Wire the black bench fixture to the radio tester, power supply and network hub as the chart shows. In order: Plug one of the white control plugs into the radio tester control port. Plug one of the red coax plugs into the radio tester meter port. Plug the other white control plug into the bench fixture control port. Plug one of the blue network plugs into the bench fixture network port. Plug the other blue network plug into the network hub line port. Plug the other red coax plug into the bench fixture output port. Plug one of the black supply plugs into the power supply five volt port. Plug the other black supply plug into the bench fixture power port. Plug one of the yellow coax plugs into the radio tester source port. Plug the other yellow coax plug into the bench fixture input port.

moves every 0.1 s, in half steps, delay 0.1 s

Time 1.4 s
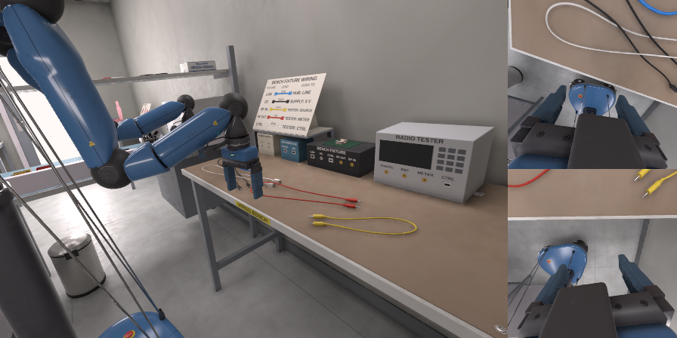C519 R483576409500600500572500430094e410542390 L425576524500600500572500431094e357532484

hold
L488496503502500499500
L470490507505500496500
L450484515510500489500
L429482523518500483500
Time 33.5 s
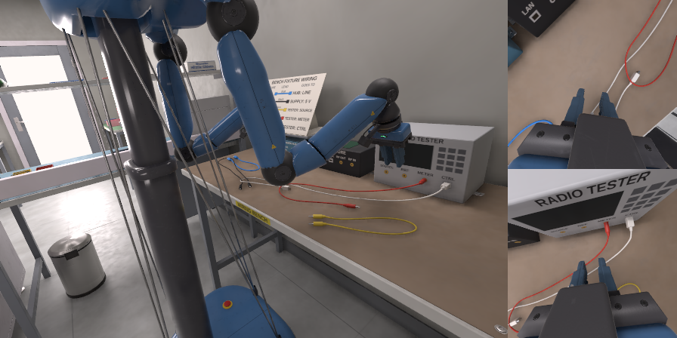C519 R597573427533591523557500418024e508559406 L514581496531594489466500406024e424561492

L514522398495546494500
L513528405496534495500
L512532417496520497500
L508530441
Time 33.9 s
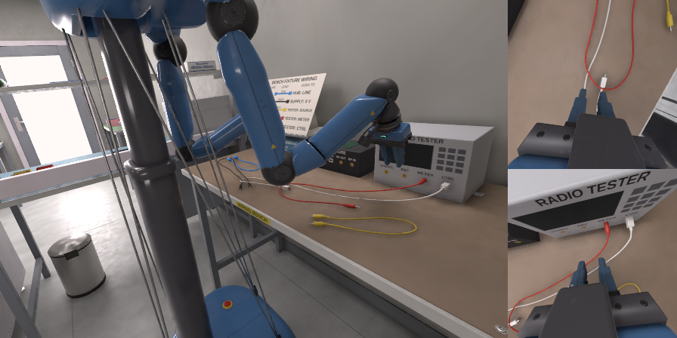C519 R597573427533591523557500418024e508559406 L516587475529593478439500420024e425561493

L504524463
L502514481
hold
R500500500
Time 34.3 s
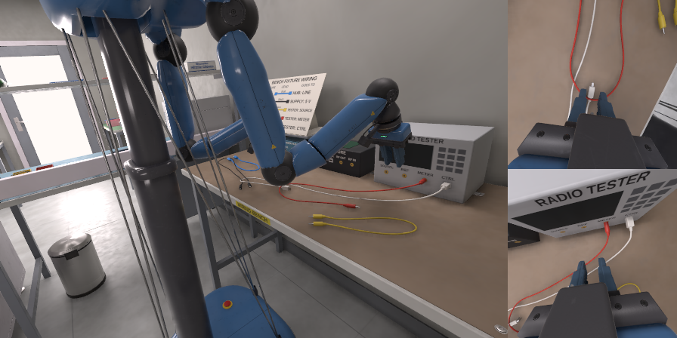C519 R597573427533591523557500418024e508559406 L517591468529593477438500422024e425561493

hold
L502502499499500498497
L508514494
L514526487
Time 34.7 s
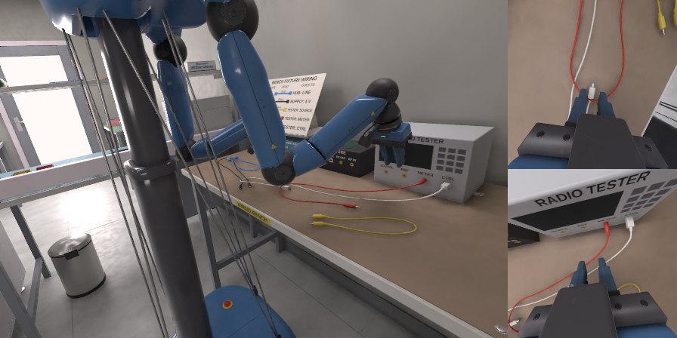C519 R597573427533591523557500418024e508559406 L518592467530593477438500421024e425561493

L514532487
L509534491
L505532496
L500526500
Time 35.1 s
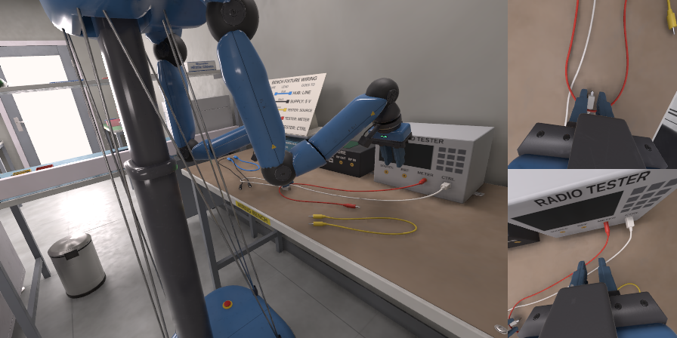C519 R597573427533591523557500418024e508559406 L521599465529593477438500422021e426561493

L492516506
L485508511
L484502514
L484502512
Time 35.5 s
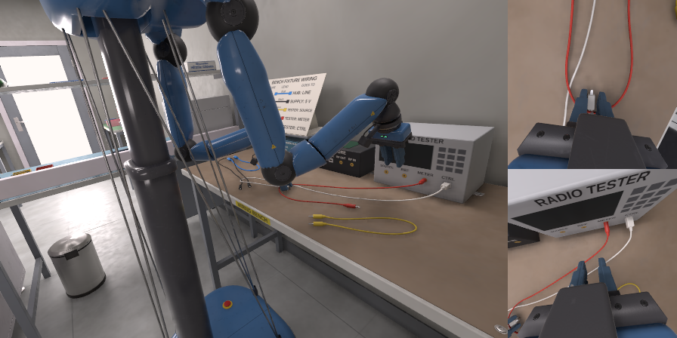C519 R597573427533591523557500418024e508559406 L519602466530592476438500422021e424561493

L490502507501500502497
L495502504
L497502504501500502496
L497502504501500502490
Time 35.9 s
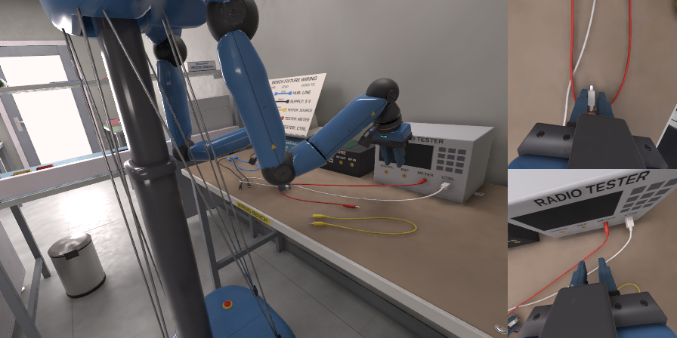C519 R597573427533591523557500418024e508559406 L517602468530592476438500422017e422560494

L496502502500500500503
L498502501500500500494
L498502501501500502494
L498502501501500502494
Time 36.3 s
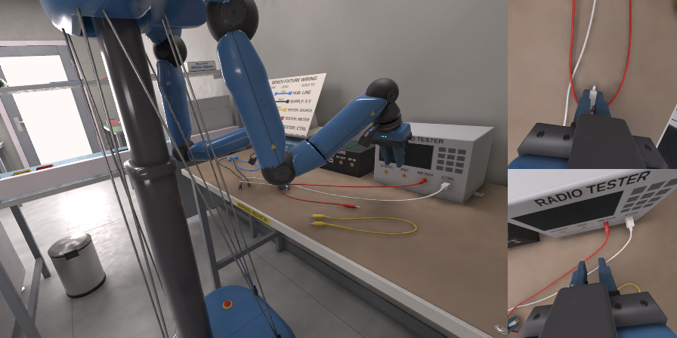C519 R597573427533591523557500418024e508559406 L517602468530592476438500422012e421560494

hold
hold
hold
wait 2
L498480501
